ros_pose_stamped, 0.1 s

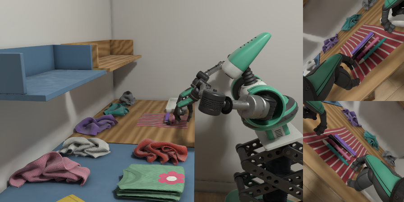R 490 -191 49, 0 0 -100, 98 20 0, 33, tips 15 23 124, 24 72 126, 6 71 125, -10 40 66, -21 39 60. L 493 17 45, 0 0 -100, -98 20 0, 34, tips 15 -22 124, 24 -72 125, 6 -72 126, -10 -40 66, -21 -39 60. Base. Camera 437 1544 511, 15 -96 -23, -99 -15 0
right_pose: {position: {x: 0.4903, y: -0.1914, z: 0.0495}, orientation: {x: -0.631, y: -0.776, z: 0.000, w: 0.001}}
right_gripper: {position: 0.0333}
right_thumb: {thumb_x: 0.0151, thumb_y: 0.0230, thumb_z: 0.1239}
right_index: {index_x: 0.0235, index_y: 0.0717, index_z: 0.1256}
right_middle: {middle_x: 0.0060, middle_y: 0.0709, middle_z: 0.1248}
right_ring: {ring_x: -0.0102, ring_y: 0.0401, ring_z: 0.0662}
right_little: {little_x: -0.0211, little_y: 0.0389, little_z: 0.0598}
left_pose: {position: {x: 0.4928, y: 0.0173, z: 0.0447}, orientation: {x: 0.634, y: -0.773, z: -0.001, w: 0.000}}
left_gripper: {position: 0.0343}
left_thumb: {thumb_x: 0.0151, thumb_y: -0.0222, thumb_z: 0.1244}
left_index: {index_x: 0.0238, index_y: -0.0715, index_z: 0.1253}
left_middle: {middle_x: 0.0061, middle_y: -0.0716, middle_z: 0.1255}
left_ring: {ring_x: -0.0098, ring_y: -0.0404, ring_z: 0.0656}
left_little: {little_x: -0.0213, little_y: -0.0393, little_z: 0.0596}
base: {forward: 0.0000, left: 0.0000, turn_left: 0.000}

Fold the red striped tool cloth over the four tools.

right_pose: {position: {x: 0.4915, y: -0.1908, z: 0.0423}, orientation: {x: -0.631, y: -0.776, z: 0.001, w: 0.001}}
right_gripper: {position: 0.0331}
right_thumb: {thumb_x: 0.0152, thumb_y: 0.0227, thumb_z: 0.1240}
right_index: {index_x: 0.0233, index_y: 0.0718, index_z: 0.1249}
right_middle: {middle_x: 0.0059, middle_y: 0.0711, middle_z: 0.1249}
right_ring: {ring_x: -0.0103, ring_y: 0.0403, ring_z: 0.0662}
right_little: {little_x: -0.0211, little_y: 0.0389, little_z: 0.0593}
left_pose: {position: {x: 0.4935, y: 0.0178, z: 0.0375}, orientation: {x: 0.634, y: -0.773, z: -0.001, w: 0.000}}
left_gripper: {position: 0.0345}
left_thumb: {thumb_x: 0.0151, thumb_y: -0.0220, thumb_z: 0.1244}
left_index: {index_x: 0.0238, index_y: -0.0716, index_z: 0.1253}
left_middle: {middle_x: 0.0060, middle_y: -0.0716, middle_z: 0.1255}
left_little: {little_x: -0.0207, little_y: -0.0394, little_z: 0.0589}
